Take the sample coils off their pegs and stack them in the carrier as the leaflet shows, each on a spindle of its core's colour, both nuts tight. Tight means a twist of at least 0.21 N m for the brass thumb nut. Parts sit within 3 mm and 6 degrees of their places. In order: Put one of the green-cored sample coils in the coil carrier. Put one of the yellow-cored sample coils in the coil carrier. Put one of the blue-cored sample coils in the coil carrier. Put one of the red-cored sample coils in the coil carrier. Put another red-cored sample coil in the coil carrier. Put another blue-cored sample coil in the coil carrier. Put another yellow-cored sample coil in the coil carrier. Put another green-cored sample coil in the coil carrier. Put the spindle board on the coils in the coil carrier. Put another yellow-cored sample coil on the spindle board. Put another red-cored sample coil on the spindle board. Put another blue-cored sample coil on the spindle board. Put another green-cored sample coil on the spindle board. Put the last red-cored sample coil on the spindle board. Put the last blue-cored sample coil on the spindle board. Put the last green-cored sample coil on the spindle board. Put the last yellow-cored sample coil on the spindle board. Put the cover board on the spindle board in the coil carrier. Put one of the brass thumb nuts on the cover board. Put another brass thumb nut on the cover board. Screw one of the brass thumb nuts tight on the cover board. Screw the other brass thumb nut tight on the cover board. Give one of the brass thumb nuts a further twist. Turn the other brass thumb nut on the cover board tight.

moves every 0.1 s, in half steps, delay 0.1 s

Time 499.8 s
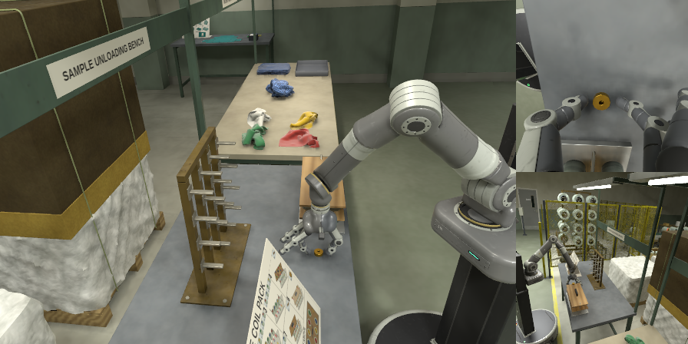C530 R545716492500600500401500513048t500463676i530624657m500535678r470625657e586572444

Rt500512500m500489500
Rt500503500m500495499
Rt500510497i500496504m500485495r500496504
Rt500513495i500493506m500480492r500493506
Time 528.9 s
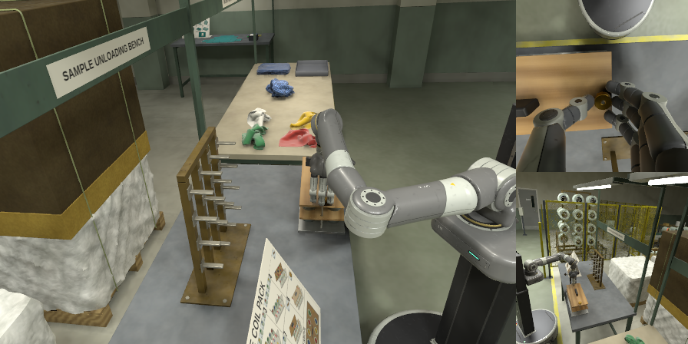C530 R552683527498600496477495403029t500475676i530515677m500527680r470515677e564634433

R499494497504422500500t500491500i500513501m500507500r500513501
R500490500500398500500t500491499i500513501m500504499r500512501
R503488499500392500500t500494500m500501499e511424494
R501492498500390500500t500499500m500499499r500505501
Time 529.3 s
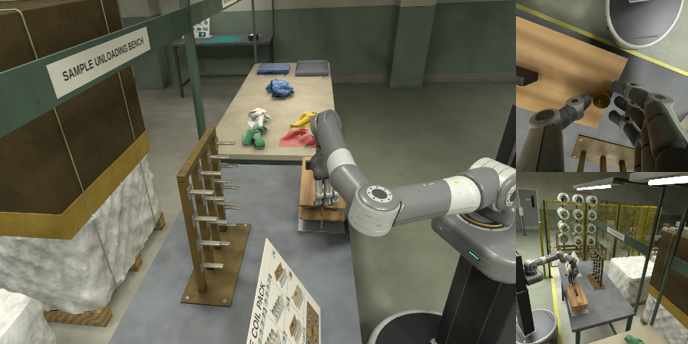C530 R552682526500600500525500403043t500467676i530526678m500533680r470527677e566626429

R500496500500392500500i500502500m500499499
R499498502502392501500
R502500501502392501500i500501500
R501498498502392501500e522432510
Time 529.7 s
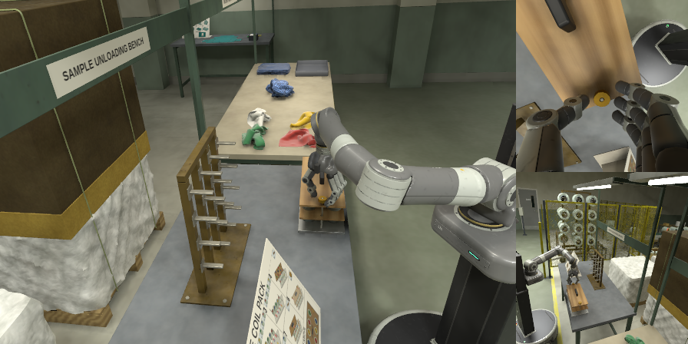C530 R552681526500600500589500455043t500466676i530531678m500532678r470531678e570609429

R500498500500392500500
R500500500501392498500
R500498500502392501500
R500498500502392501500e532434522
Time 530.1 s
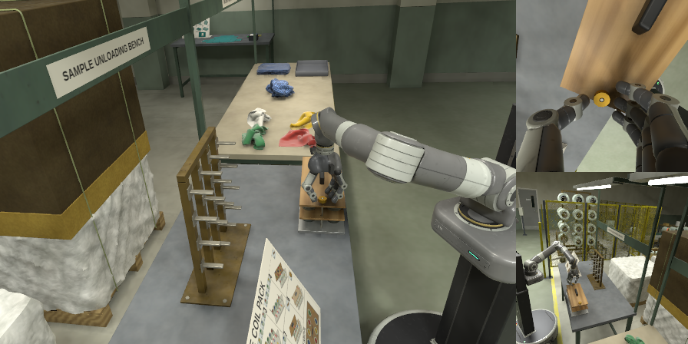C530 R552681526500600499593500536042t500466676i530531678m500532678r470531678e575593432

R502498501500394500500
R500500500500392500500
R500500500502392501500e536440533
R500498500502392501500
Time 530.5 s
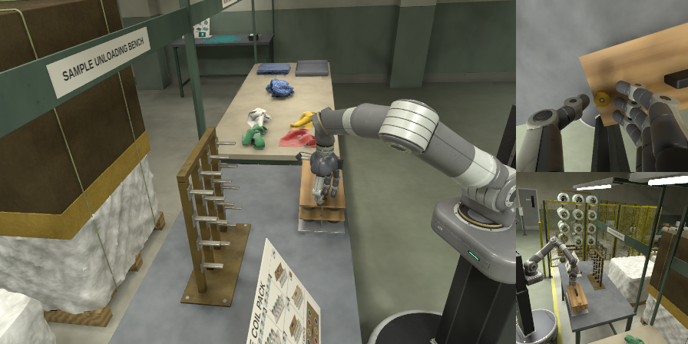C530 R552681526500600499546501589042t500466676i530531678m500532678r470531678e583577439

R500498500500392500500
R500498500500394500500e536454544
R500500500500394500500
R499500497501392498500
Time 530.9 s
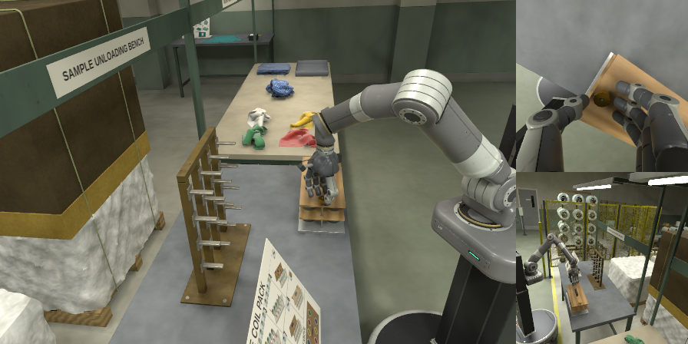C530 R552681526500600500455500589042t500466676i530531678m500532678r470531678e591566448

R499498502500392500500
R499498502500392500500e531472540
R500500500500392500500
R499500497500392500500
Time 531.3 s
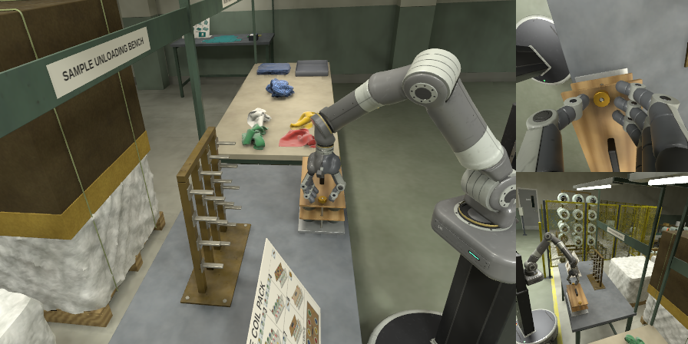C530 R552681526500600500407500536042t500466676i530532678m500532678r470531678e599558458

R500498500500394500500
R502498501500392500500e522484529
R501500498500392500500
R501504498500392500500
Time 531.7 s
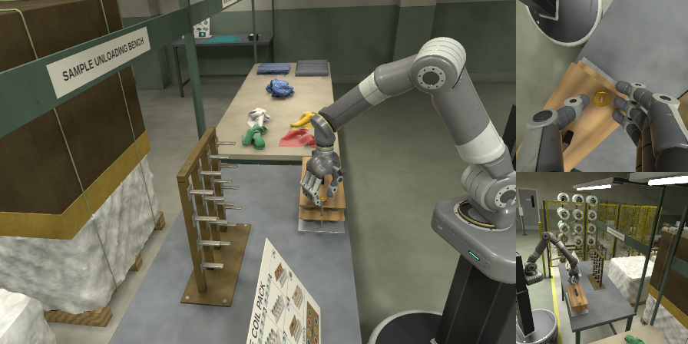C530 R552681526500600500416500446042t500466676i530532678m500532678r470531678e605554466

R502508501500392500500
R502510501500392500500
R500510500500394500500
R500506500500426500500e505498513
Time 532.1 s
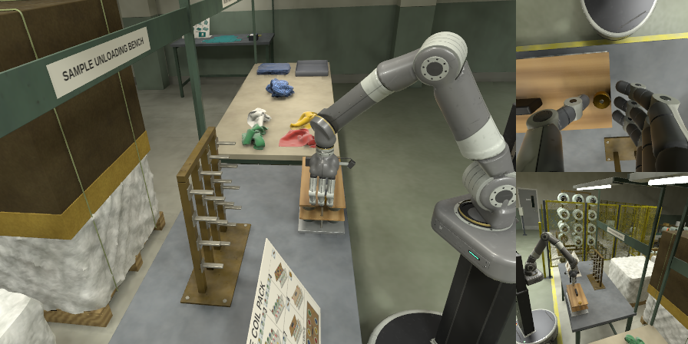C530 R552682526500600500474500403042t500466676i530532678m500532678r470531678e609552473

R500502500500470500500
hold
hold
R501500503497502501500t500502500i500499500m500498500r500498500
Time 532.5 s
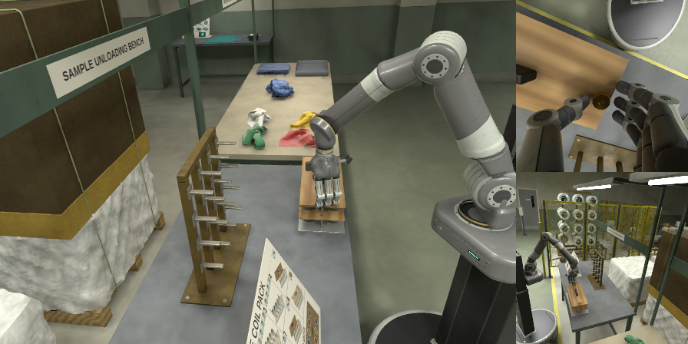C530 R552684526500600500518500402042t500466676i530532678m500532678r470531678e609552475

R498500504494504499500t500511500i500490500m500490500r500489500
R498500504492504499500t500512500i500488500m500488500r500487500
R498502504492504499500t500508500i500493500m500493500r500498500
R500502504492504499500t500505498i500499499m500498499r500498499
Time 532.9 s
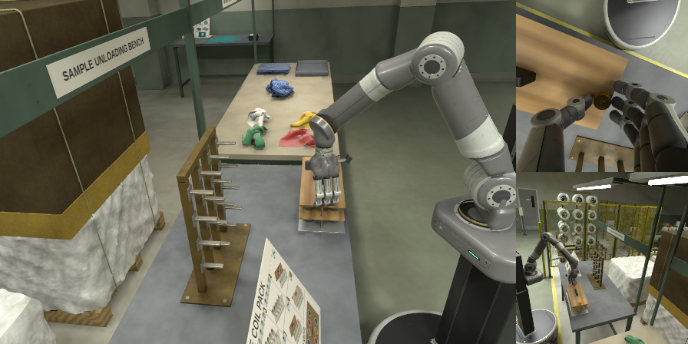C530 R552684526500600497517497401032t500471676i530527678m500527678r470526679e608553477

R500502504494512499500t500511495i500497498m500493497r500496498
R503502503496550500500t500518492i500494497m500488495r500490496
R506500502497590501500t500517493i500493498m500486496
R505498498500606500500m500485495r500494498
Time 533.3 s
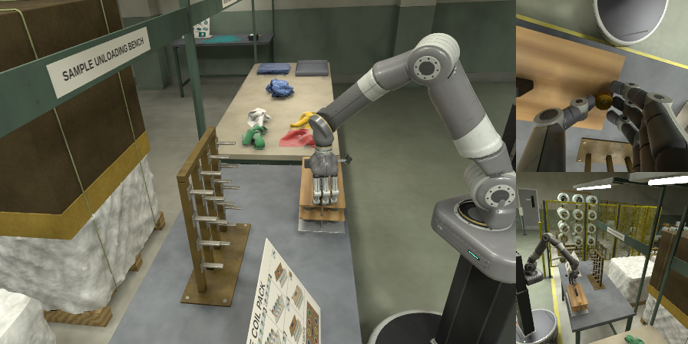C530 R552684527500600492498492400026t500478674i530520676m500527678r470518676e607554478

R504498495500608500500t500517494i500495499m500481495r500495499e498498464
R505498493500606500500m500481494
R503498493500604500500t500516494
R501498492500604500500t500515494m500480494
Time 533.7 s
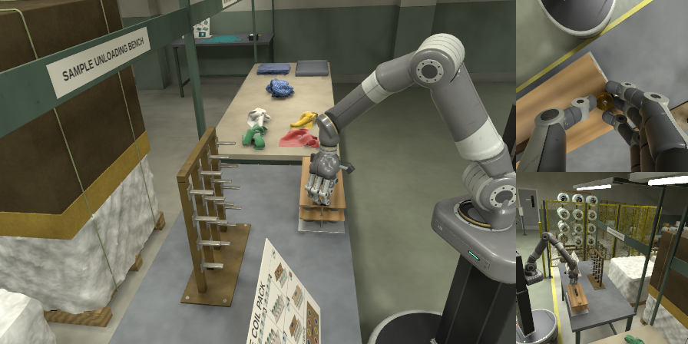C530 R553684527493600494426491433025t500479674i530513675m500528679r470511674e607553472

R501498492500604500500t500513496i500500501m500481495r500501501e487506451
R500498491500604500500t500512496i500501501
R497500492501604498500t500511496m500482495r500502501
R497500492500604500500t500510496i500502500m500485496
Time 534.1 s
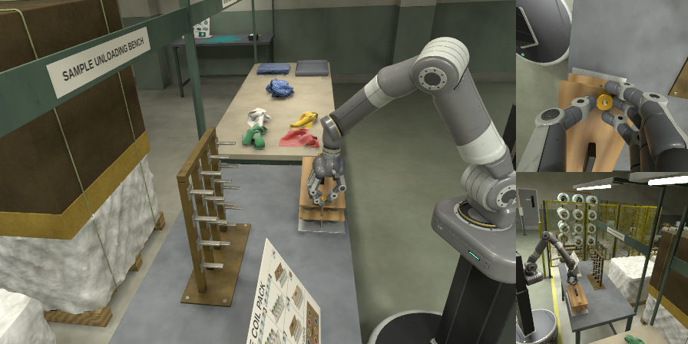C530 R553684526491600500401491507025t500479675i530513675m500528679r470511675e604554462

R497500492500606500500t500509497i500502501r500502501e465534430
R496500494500608500500t500508497m500484495r500502501
R493500495500608500500
R493500495500608500500i500501500e450564435
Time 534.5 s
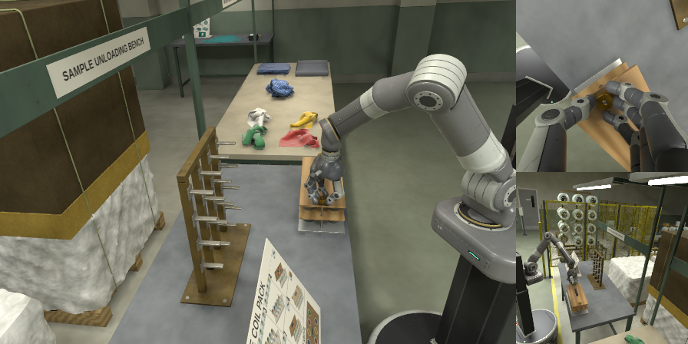C530 R553684525494600506429491570025t500479675i530515676m500528679r470513675e597561448

R493500497500608500500t500507497r500501500e446572438
R494500499500608500500e450574450
R494500499498608499500
R493498501498608499500t500509497i500499500r500499500
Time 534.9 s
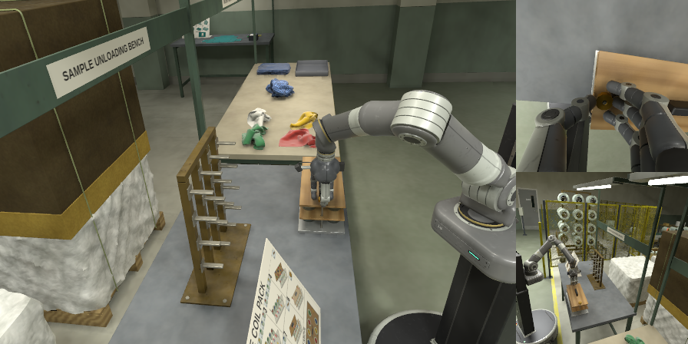C530 R552684525500600509505491599026t500479675i530516676m500528679r470514676e586576435

R495498502500608500500t500510497m500483495
R497500503500608500500e459574489
R496500505500608500500
R498500506500608500500t500508497m500484495
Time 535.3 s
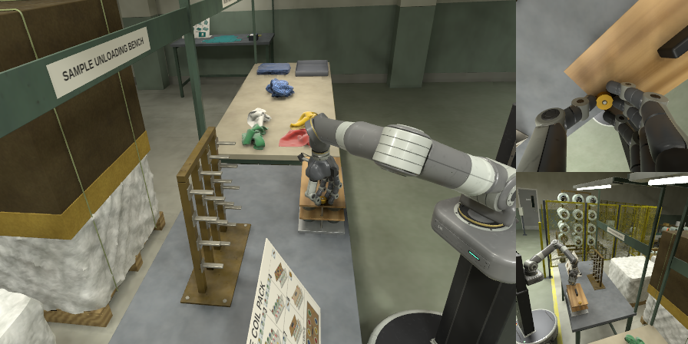C530 R551684525507600505583491554025t500479675i530515676m500527679r470513676e576592430

R500500504499608502500m500486496r500501500
R500500504499608502500t500507498i500501500m500485496e473562512
R502500505498608499500m500484495
R503498503498586499500t500507498
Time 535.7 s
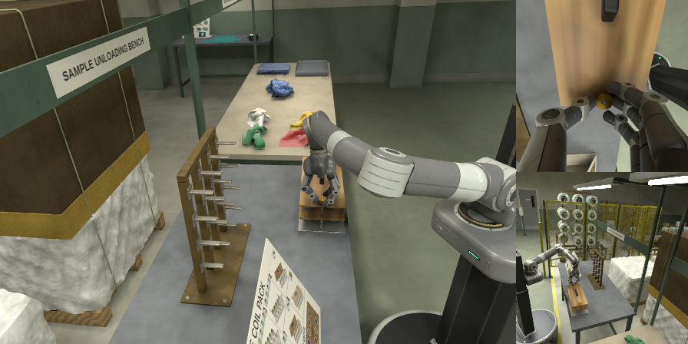C530 R551684526508600499599492485026t500479675i530515676m500528679r470513676e569607432

R501500503500556500500
R502500501500540500500
R502500501500536500500
R502500501498536499500
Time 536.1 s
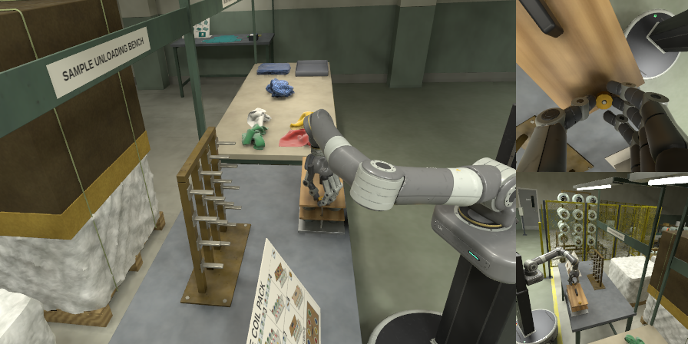C530 R551684527506600495572492431026t500478676i530516676m500527679r470514676e567614433

R502500501498536499500
R502500501500536500500
R502500501500536500500
R502500501498536499500
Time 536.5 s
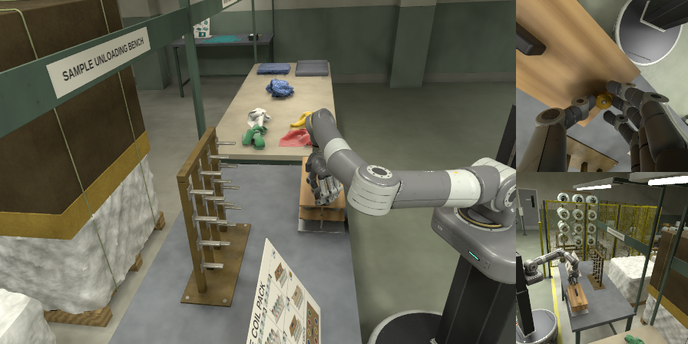C530 R551684527504600493550492414026t500478676i530516676m500527679r470514676e565618434

R502500501498534499500
R502500501498536499500e494528504
R502500501498538499500
R504500500498558499500
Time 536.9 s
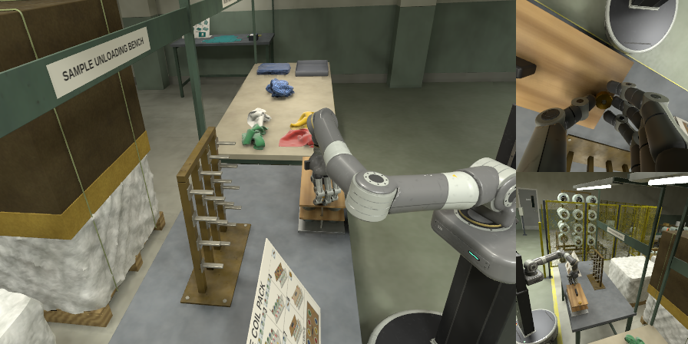C530 R552684527502600492524492403026t500478676i530516676m500527679r470514676e564624435

R506500501500586500500t500507498
R504500500500570500500
R503500499498530499500
Rr500501501
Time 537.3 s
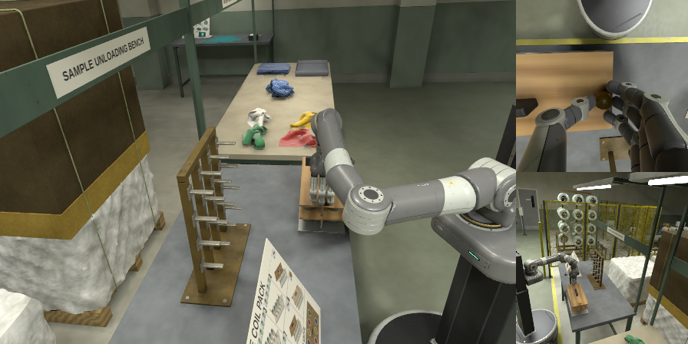C530 R552684527498600493475493403026t500477676i530516676m500526679r470514676e563633435

hold
Rt500506498i500501500m500487496
Rt500503499m500494498
Rt500499500m500501500r500499499
Rt500498500i500501500m500502500r500501499
Rt500497500i500503500m500503500r500503499
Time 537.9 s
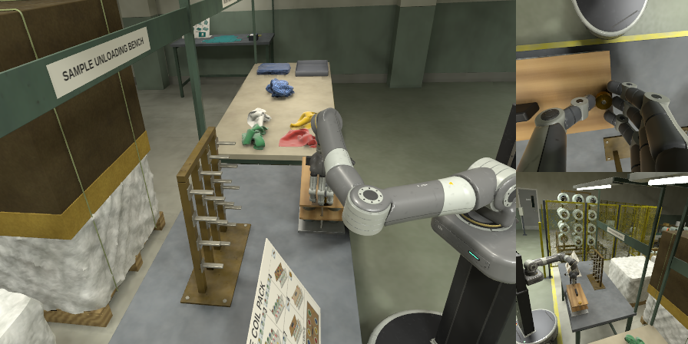C530 R552684527498600492472492404028t500477676i530517676m500528679r470515676e563633436

R501488498t500496500i500504500m500504500r500505500
R499470497t500489500i500511501m500508499r500513501
R501454498499490502500t500483500i500518502m500513499r500520502
R504450502501476503500t500486499i500517501m500508499r500518501
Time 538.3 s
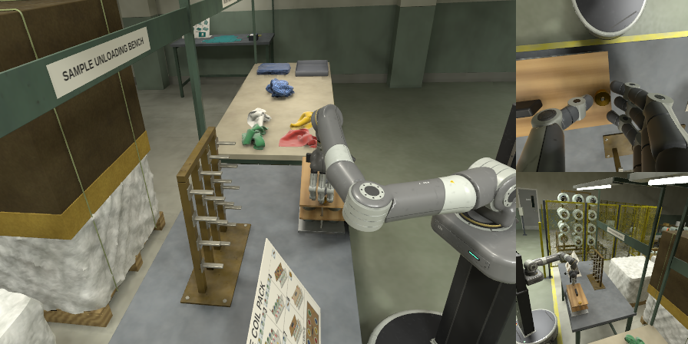C530 R552679527498600492473492404040t500470676i530524677m500534679r470523677e563630436

R509448510503452503500t500492500i500511501m500503500r500512501
R513448516502426505500t500497500
R516450522503410508500i500502500m500499500
R518454529503402508500
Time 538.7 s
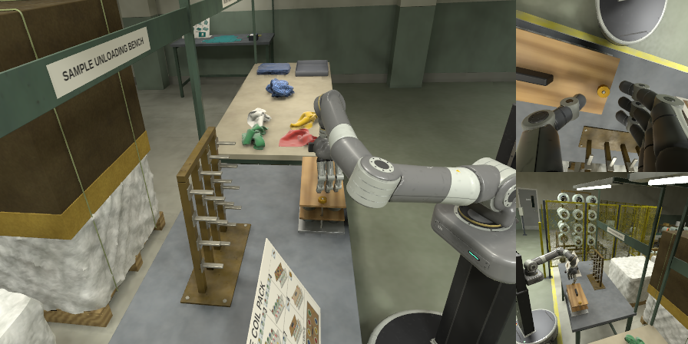C530 R555668529497600492518493402057t500459676i530538678m500539679r470538678e566613437

R519462532504400506500i500501500
R517466536506400507500
R516470538506400507500
R516472538506400507500
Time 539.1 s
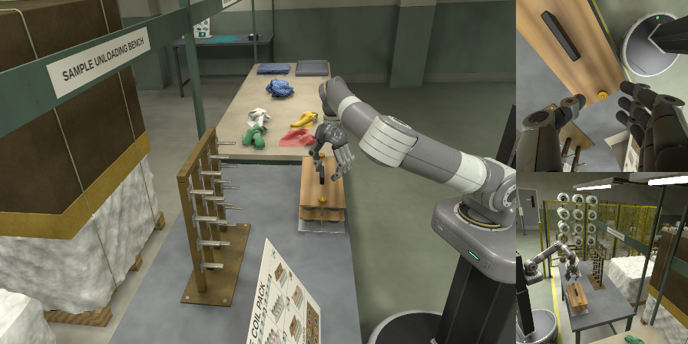C530 R559660537497600493582498442056t500459676i530539678m500539678r470539678e573590443

R515476541506400507500
R514480543506398507500e545434548
R514484543505398504500
R511488544505400504500
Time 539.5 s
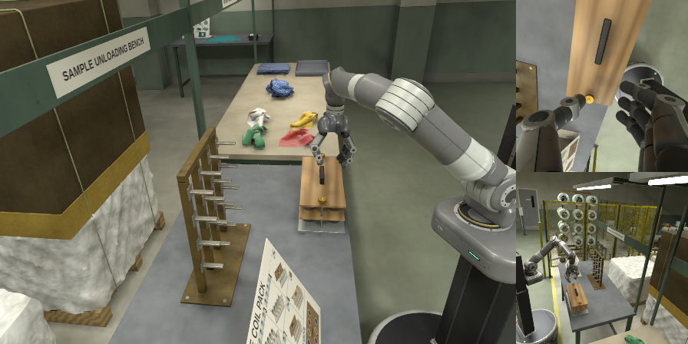C530 R562655546497600494598504517056t500459676i530539678m500539678r470539678e584573453

R511490546504400506500
R510490548504400506500
R509494550504398506500
R509498550505398504500e531478555
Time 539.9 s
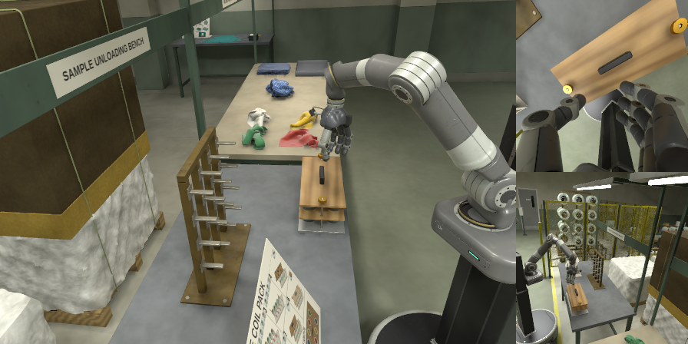C530 R564653556498600495557506582056t500459676i530539678m500539678r470539678e594562467

R506500551505400504500e523488552
R504502550505400504500e523492553
R506504553505400504500e520496554
R505506554505398504500e515502555
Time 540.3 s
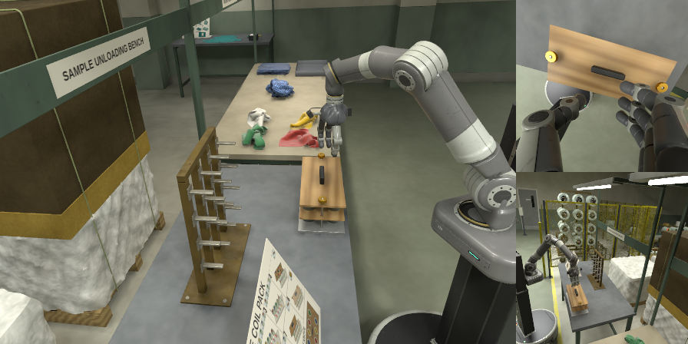C530 R566653568498600496483504598056t500459676i530539678m500539678r470539678e600559480

R502512555503398503500
R502514555503400503500
R501516557503400503500
R499518556505398504500
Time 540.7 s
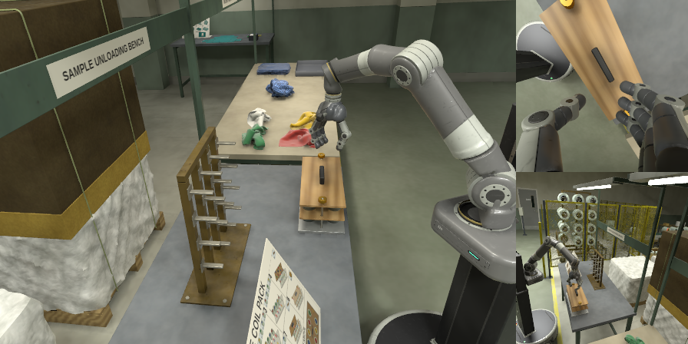C530 R567656580499600497418501557056t500459676i530539678m500539678r470539678e603560492

R499522558506398502500
R498524560504400502500
R496528559504400502500
R493532560504398502500
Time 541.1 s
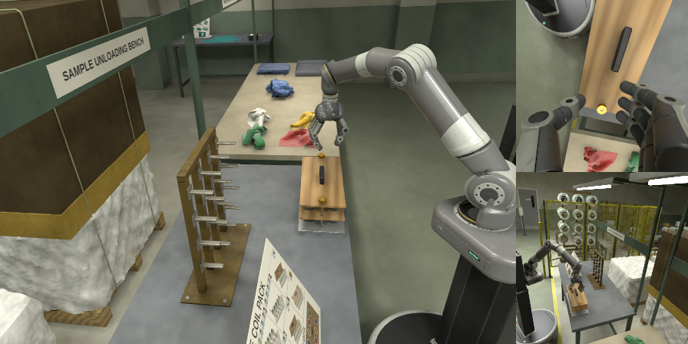C530 R566661593499600498402499483056t500459676i530539678m500539678r470539678e606565506

R492534558502398501500e501540557
R492538558502400501500e502544555
R492542549504408502500
R496540540504420502500
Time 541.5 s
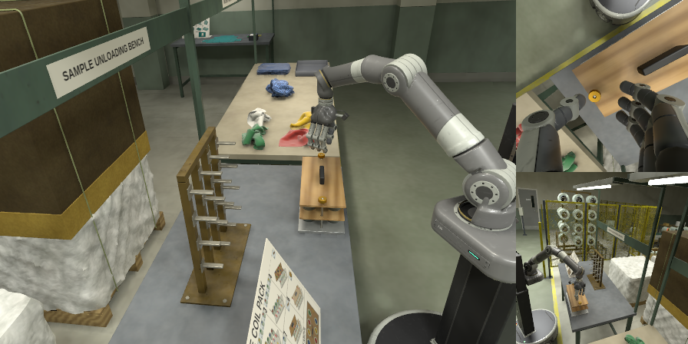C530 R565669606500600499442499419056t500459676i530539678m500539678r470539678e607574519

R496536524502446501500
R497534512502476501500
R498524504502494501500
hold
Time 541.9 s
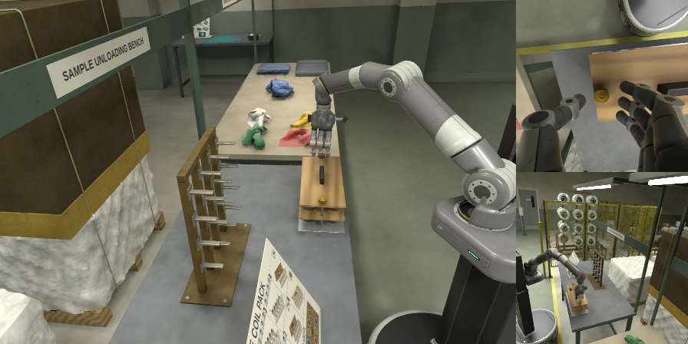C530 R564677611500600500472500404056t500459676i530539678m500539678r470539678e607581526

hold
hold
R498512499500502500500t500502500i500498500m500498500r500499500
R498522499500504500500t500510500i500490500m500489500r500490500
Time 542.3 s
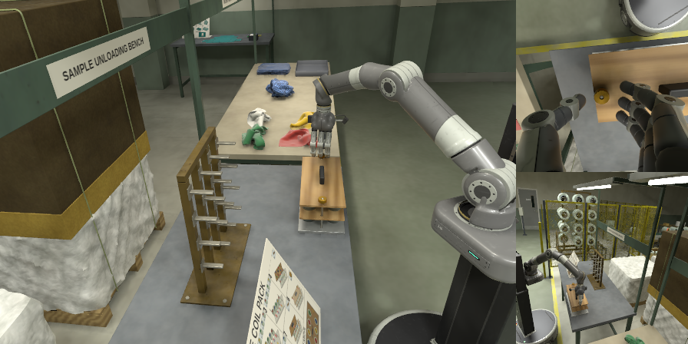C530 R564678611500600500472500404056t500459676i530539678m500539678r470539678e607581526

R498524499500504500500t500512500i500488500m500487500r500488500
R499520502500504500500t500512500i500488500m500487500r500488500
R500512500500504500500t500513500i500488500m500487500r500488500
R500506500500504500500t500503499i500499500m500498499r500499500
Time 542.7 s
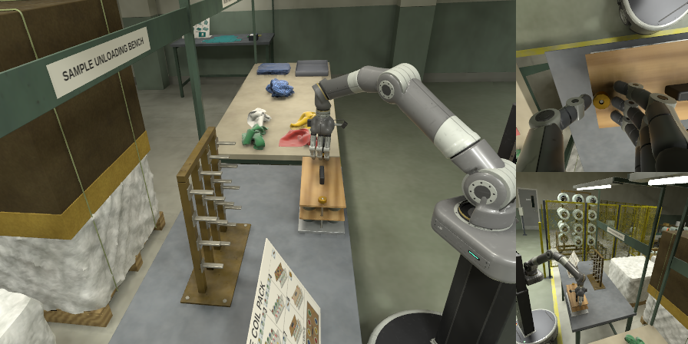C530 R564683611500600500469500405032t500471676i530526678m500526678r470527678e606583527

R502502501497504501500t500509497i500496499m500495498r500496499
R501502503495504502500t500517493i500494497m500490496r500494497
R502502505492504503500t500522491i500490496m500487496r500490496
R501500503492504503500t500519492
